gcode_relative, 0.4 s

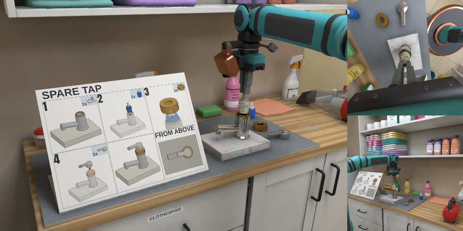R 540 -9 206, 0 0 -100, -100 -8 0, 9. Base. Camera -275 599 486, 86 -37 -35, -40 -92 0

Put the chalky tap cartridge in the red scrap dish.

G91 G1 X1.0 Y0.5 Z1.4 A0.0 B0.1 C-0.3 S0.1
